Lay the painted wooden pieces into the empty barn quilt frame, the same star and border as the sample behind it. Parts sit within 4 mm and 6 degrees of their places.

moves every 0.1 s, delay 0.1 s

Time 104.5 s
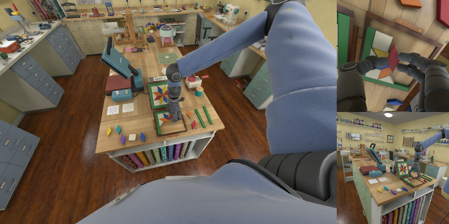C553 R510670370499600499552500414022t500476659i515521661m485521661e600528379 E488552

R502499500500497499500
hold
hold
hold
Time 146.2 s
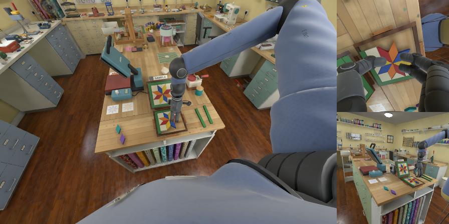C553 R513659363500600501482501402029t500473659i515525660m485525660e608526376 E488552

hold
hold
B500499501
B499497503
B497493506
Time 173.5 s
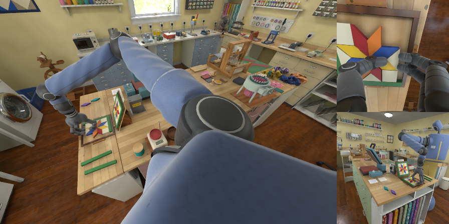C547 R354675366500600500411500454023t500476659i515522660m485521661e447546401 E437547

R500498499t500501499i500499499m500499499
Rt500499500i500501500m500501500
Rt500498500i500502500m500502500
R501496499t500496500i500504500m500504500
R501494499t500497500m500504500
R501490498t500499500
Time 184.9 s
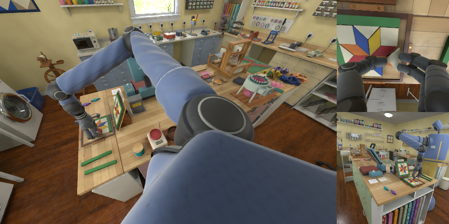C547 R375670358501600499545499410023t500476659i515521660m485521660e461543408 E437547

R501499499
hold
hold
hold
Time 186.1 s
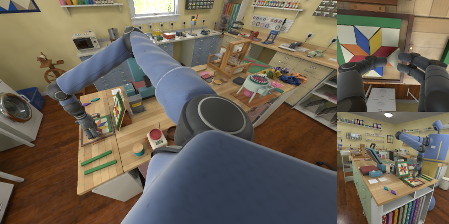C547 R375670359500600500545500411023t500475659i515521660m485521660e461543409 E437547

R500505498
R500506498
R500506498
R499504499
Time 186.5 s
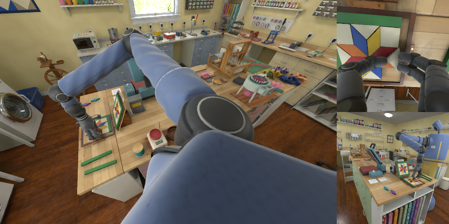C547 R375674359501600500546499411023t500475659i515521660m485521660e460545408 E437547

R499502500
R500501501
R500501500
hold
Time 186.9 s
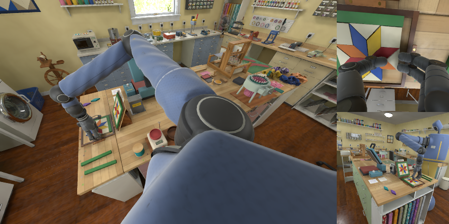C547 R374675359501600500546499411023t500475659i515521660m485521660e459546408 E437547

hold
Rt500503499i500498499
R500498499t500501500i500499500m500499500
Rt500499500i500501500m500501500
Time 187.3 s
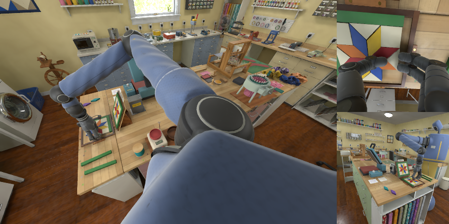C547 R374675359500600500546500411023t500475659i515521660m485521660e459546408 E437547

Rt500498500i500502500m500502500
R501497499t500496500i500504500m500504500
R501494498t500495500i500505500m500505500
R501490498t500491501i500510500m500510500
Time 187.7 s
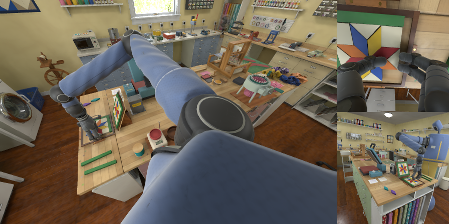C547 R374675359501600500546500411028t500473659i515524660m485524660e460546408 E437547

R503486498t500493500
R512482494500502500500e511491505
R524480489500504500500e516491507
R538481484500506500500e525493511
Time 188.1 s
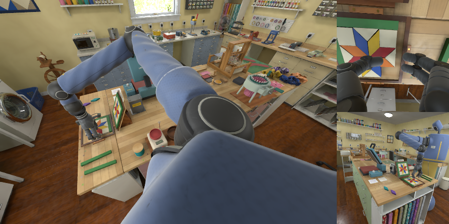C547 R378668358500600500544500410044t500465659i515532660m485532660e462542409 E437547

R549481480500507500500e531494513
R556482480500509499500e535496514
R558481480499509499500e534495511
R559483482499509499500e538496512
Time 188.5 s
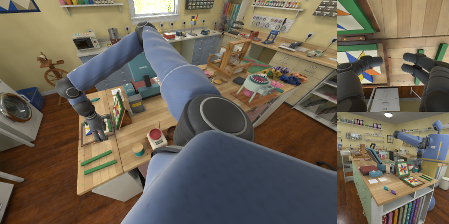C547 R399660350499600500533500406045t500465659i515533660m485533660e475539414 E437547

R559484487500509499500e541497512
R560487495500509498500e546500512
R559489503499509498500e557502513
R556494516499509499500e568507511
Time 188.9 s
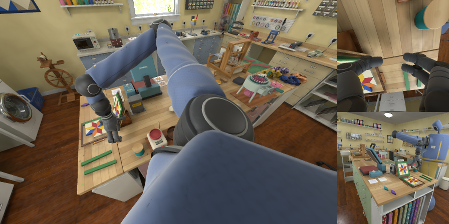C547 R425654346499600500520500402045t500465659i515533660m485533660e492537420 E437547

R551500528500509499500e573512508
R544505539500509498500e576515505
R538510545500509498500e576518501
R535511548501510499500e573518496
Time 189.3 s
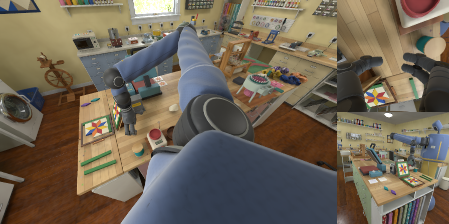C547 R444655358499600499508499400045t500465659i515533660m485533660e523541423 E437547

R534510550501510499500e574518493
R536507549501509500500e572518487
R540504547501509500500
R544502543501509500500
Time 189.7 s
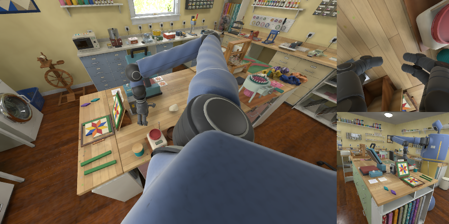C548 R462660382500600499492499400045t500465659i515533660m485533660e555549420 E437547

R545500538502509499500
R538498528502507499500
R529498518501505499500
R524498514501504500500
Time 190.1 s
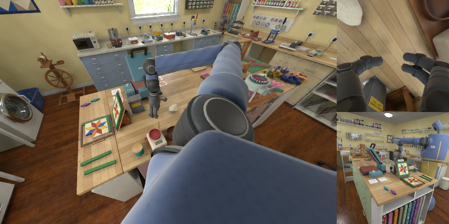C548 R478661396500600499481499402045t500465659i515533660m485533660e581556410 E437547

R526499514501504500500e530503484
R538498518501506499500e539499478
R550497522501508499500e548497470
R557497523501509500500
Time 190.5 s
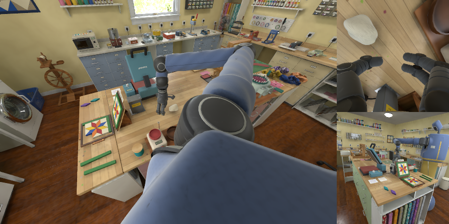C548 R494660405500600499472499404045t500465659i515533660m485533660e597558402 E437547

R559498523501510500500
R558499521501509499500
R558499520500509499500
R558501519500509499500e537501462
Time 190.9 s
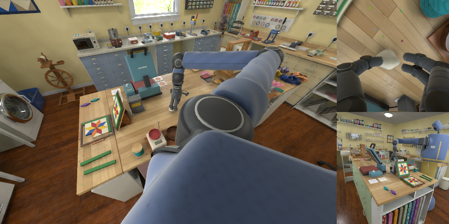C547 R520660415500600499459499409045t500465659i515533660m485533660e617557386 E437547

R559502519501509499500e533504463
R559503519501509499500e529503465
R559504519501509500500e526500466
R559505519501509500500e522501469
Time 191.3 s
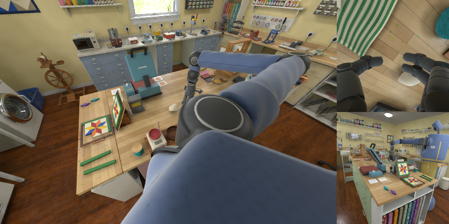C547 R546661424500600499447499415045t500465659i515533660m485533660e633557369 E437547

R559505518501510499500e518501473
R558507518501510499500e515499477
R557508518501509499500e512500480
R552507516501508499500e508493487
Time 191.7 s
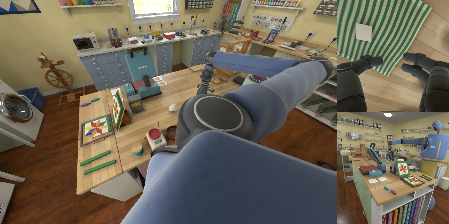C547 R569664432500600499436499423045t500465659i515533660m485533660e641557356 E437547

R545507514501507499500
R536508511501505499500e503492497
R523505508501504499500e499485502
R512502504e497485505
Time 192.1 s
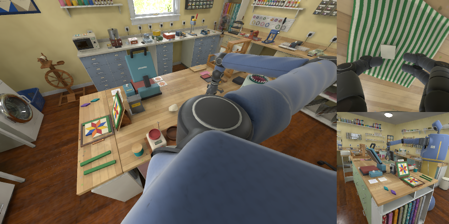C547 R592669439500600499428499431045t500465659i515533660m485533660e645554350 E437547

R504499501501501500500e498493503
hold
hold
hold
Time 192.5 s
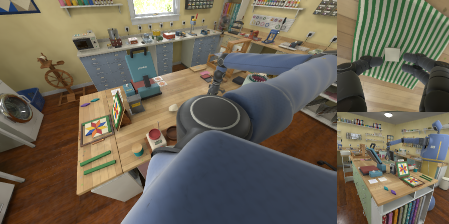C547 R594669439500600500427500432045t500465659i515533660m485533660e645549350 E437547

hold
hold
R497499501
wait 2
R498498499
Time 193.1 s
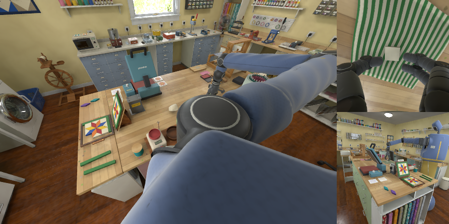C547 R593669440500600500427500432045t500465659i515533660m485533660e644549350 E437547

hold
hold
R500502500
R500507500500500499500e495494509
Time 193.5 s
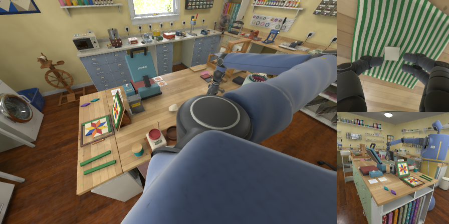C547 R593669440500600500427500432045t500465659i515533660m485533660e644549350 E437547

R500511499e492487513
R500514498e494492510
R499512499e496500507
R500507499
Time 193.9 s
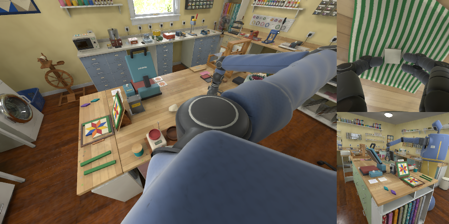C547 R594675440501600500427501432045t500465659i515533660m485533660e643546353 E437547

R500502499
hold
hold
R498496500
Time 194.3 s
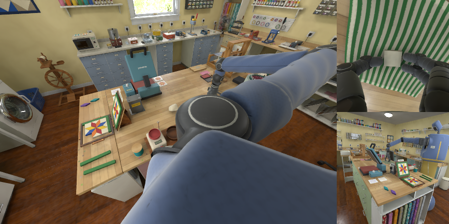C547 R594676440501600500427501432045t500465659i515533660m485533660e642545353 E437547

R498494500
R499492499
R499491499
R499493499
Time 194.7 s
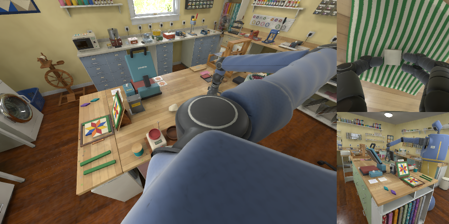C547 R594675440501600500427501432045t500465659i515533660m485533660e643545353 E437547

R499498499
R499503499
R499506500
R499506500
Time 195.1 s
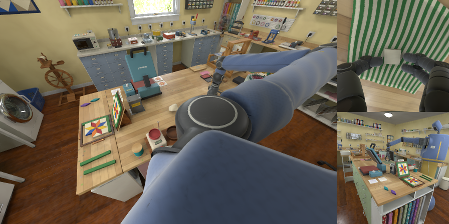C547 R594674440501600500427501432045t500465659i515533660m485533660e643544353 E437547

R499504499
R499501499
hold
hold
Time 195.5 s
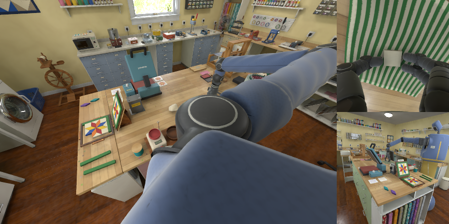C547 R594676440501600500427501432045t500465659i515533660m485533660e642545353 E437547

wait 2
R499497499
R499494499e500504501
R499491499
R499491499
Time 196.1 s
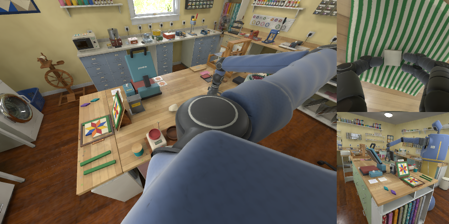C547 R594676440501600500427501432045t500465659i515533660m485533660e643545353 E437547

R499494499
R499498500
R499503500
R499506500
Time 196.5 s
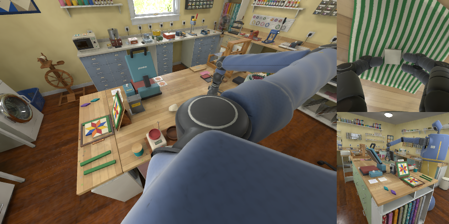C547 R594674440501600500427501432045t500465659i515533660m485533660e643545353 E437547

R499506499
R499504499
hold
hold
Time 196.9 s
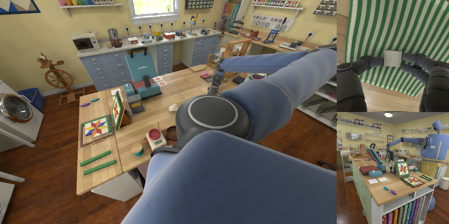C547 R594677440501600500427501432045t500465659i515533660m485533660e643545353 E437547

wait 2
R498497499
R498494499
R499491499
R499491500
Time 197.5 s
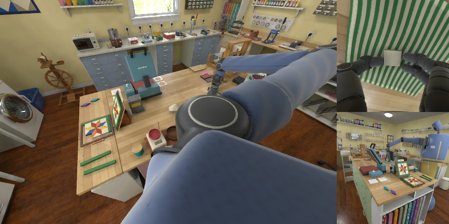C547 R594676440501600500427501432045t500465659i515533660m485533660e643545353 E437547

R499494500
hold
R499503499
R499506499e499509503
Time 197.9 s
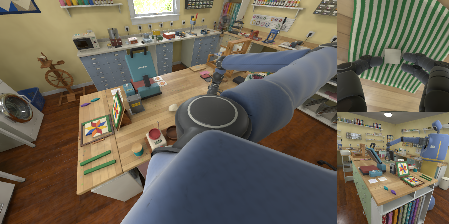C547 R594674440501600500427501432045t500465659i515533660m485533660e643544353 E437547

R499506500e500509502
R499504499500501500500e499505503
R499501499
hold
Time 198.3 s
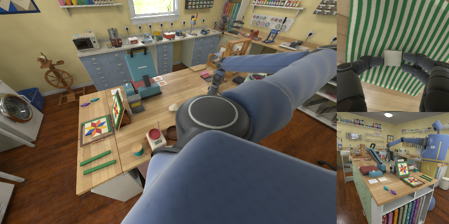C547 R594676440501600500426501432045t500465659i515533660m485533660e643546353 E437547

hold
R499497499
R499494499
R499492499
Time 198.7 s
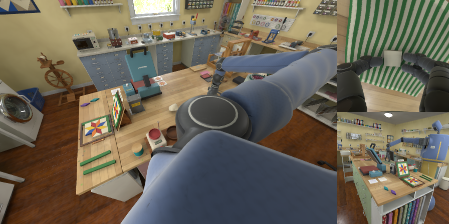C547 R594676440501600500426501432045t500465659i515533660m485533660e643545353 E437547

R499491500
R499493500
R499497499
R499503499
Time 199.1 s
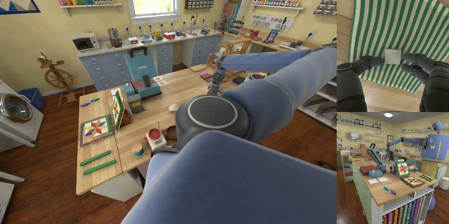C547 R594673440501600500426501432045t500465659i515533660m485533660e643544352 E437547

R499506500
R498506500
R498504499
R499502499
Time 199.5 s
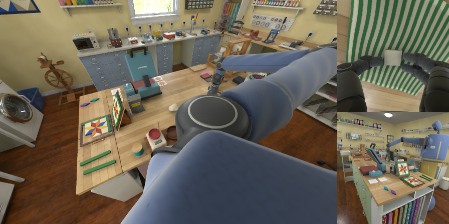C547 R594675440501600500426500432045t500465659i515533660m485533660e643545353 E437547

hold
hold
hold
R499500499t500503500i500495500m500495500
R499501499
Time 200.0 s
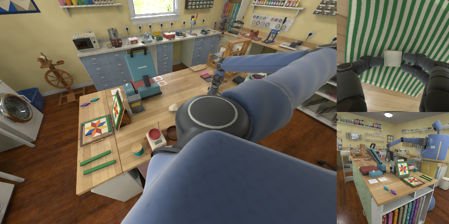C547 R594676440501600500426501432045t500465659i515533660m485533660e642545353 E437547

Ri500495500m500495500
Rt500506500i500495500m500495500
Ri500495500m500495500
Rt500500499i500499500m500499500
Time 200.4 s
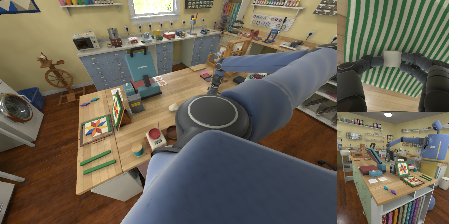C547 R594677440501600500426501432036t500468659i515527660m485527660e642545353 E437547

R499495499t500501498i500498499m500498499
R499490500t500503497i500497498m500497498
R498485499e501500499
R496482498500499500500t500505499i500497499m500497499e501497499
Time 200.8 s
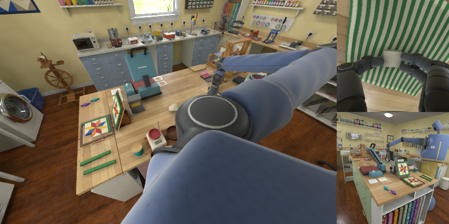C547 R594675440501600500426501432036t500468659i515527660m485527660e643544353 E437547

R488480495500498500500e496481505
R477480490500497500500e492476510
R462482483500494500500e493486509
R451484478500492500500e493498511
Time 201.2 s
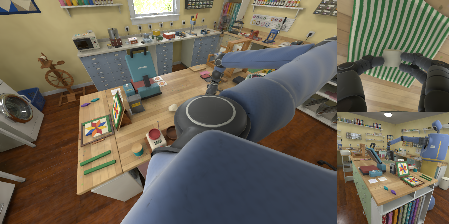C547 R589668437501600501428501430036t500469659i515527661m485527661e642538353 E437547

R447485475500492500500e492501513
R445486474499492500500e490502517
R444489473499491500500e486505522
R443491473499491500500e486505524
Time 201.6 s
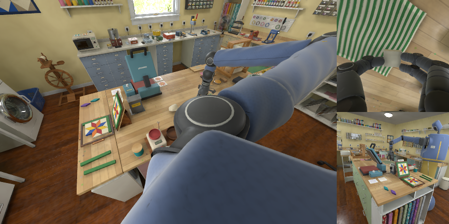C547 R567661427501600501437502422036t500469659i515527661m485527661e640537357 E437547

R443492473499491501500e482506527
R443494474499491500500e479507531
R442496475499492500500e474510535
R441497477499492500500e470511538
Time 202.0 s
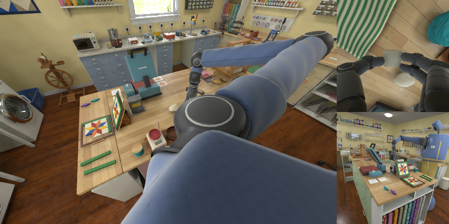C547 R542658416501600501449502414036t500469659i515527661m485527661e632539368 E437547

R441498479499491500500e464511541
R441500480499491500500e460512542
R440504482499491501500e456514541
R440506484500491501500
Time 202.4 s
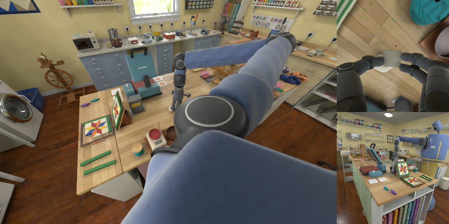C547 R516658406501600501460501408036t500469659i515527661m485527661e616544386 E437547

R441506484500492500500
R441506482500492500500
R442505479499491501500
R445502475499491501500
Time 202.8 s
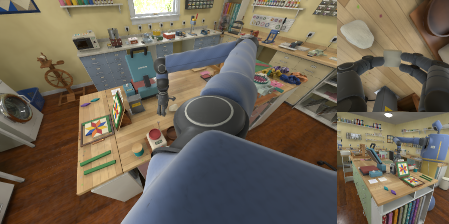C548 R493661401501600501471501404036t500469659i515527661m485527661e592551405 E437547

R455499473500493501500
R463498472500494500500
R467497471500494500500e459507515
R465495465500493501500e452503514
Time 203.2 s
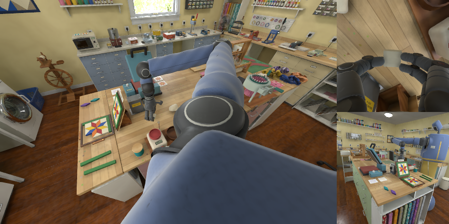C548 R469662389501600500484500401036t500469659i515527661m485527661e569557415 E437547

R463493458500492500500e443500514
R463491453500491500500e438494513
R463489451500491500500e435490510
R461487448500491501500e428489507
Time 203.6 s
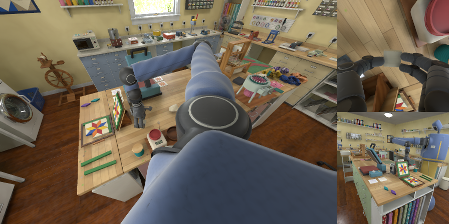C547 R453661372501600501495501400036t500469659i515527661m485527661e544558422 E437547

R460489451499491500500e428489503
R461494459499492500500
R458496466499492500500
R454500474499492500500
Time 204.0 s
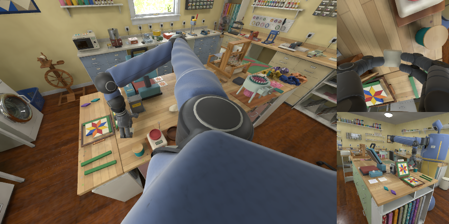C547 R435657352500600501509501400036t500469659i515527661m485527661e510554423 E437547

R447504481499492500500
R442508489500491501500
R440509497500491501500
R441510504500492501500
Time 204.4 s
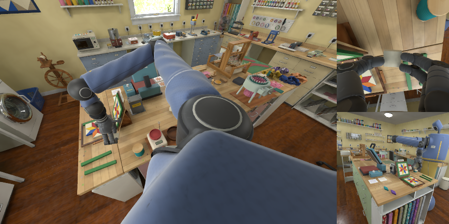C547 R416659344501600500520500402036t500469659i515527661m485527661e484556418 E437547

R441511508500492501500
R441512510500491501500
R442513511501491502500
R444513511501492502500
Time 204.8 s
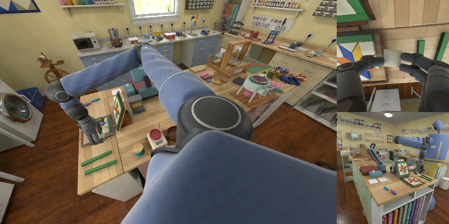C547 R386665347502600499535499406036t500469659i515527661m485527661e467559412 E437547

R449512511501493502500
R462509509501494502500
R477506506501496502500
R489502503
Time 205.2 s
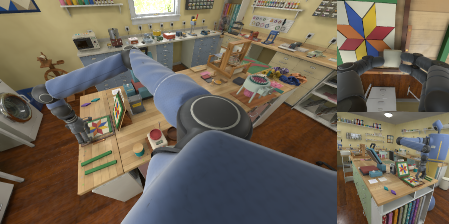C547 R366670351501600499544499410036t500469659i515527661m485527661e453562405 E437547

Re484437491
Re486437492
Re485437492
Re485437491
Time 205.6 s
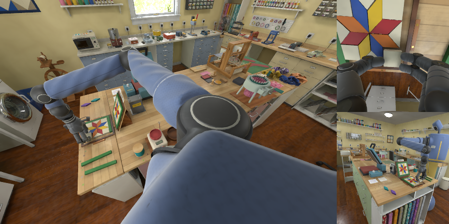C547 R361671353500600500546500411036t500469659i515527661m485527661e452563404 E437547

Re484436491
Re484436491
Re484436491
Re484436491
Re484436491
R502498498
Re485436491
Re485437491
